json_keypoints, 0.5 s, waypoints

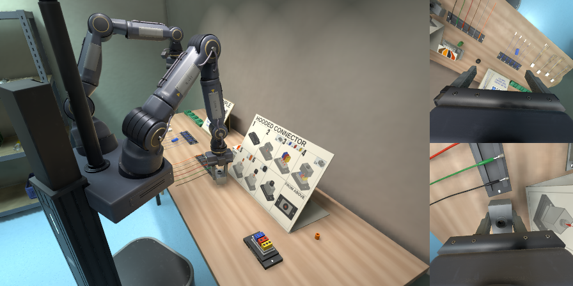R 346 -285 30, 0 0 -100, 78 -63 -1, 42. L 510 63 369, 0 0 -100, 0 100 0, 110. Base. Camera -399 -830 669, 71 54 -46, 59 -81 -4
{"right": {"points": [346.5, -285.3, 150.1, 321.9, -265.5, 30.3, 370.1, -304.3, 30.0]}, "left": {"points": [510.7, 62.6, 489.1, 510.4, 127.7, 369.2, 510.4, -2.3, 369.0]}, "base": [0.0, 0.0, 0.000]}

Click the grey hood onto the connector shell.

{"right": {"points": [321.0, -323.0, 196.7, 298.8, -304.9, 77.3, 340.4, -336.1, 76.2]}, "left": {"points": [510.2, 63.1, 489.2, 510.1, 128.3, 369.3, 510.1, -1.7, 369.1]}, "base": [-0.3, 0.0, 0.000]}
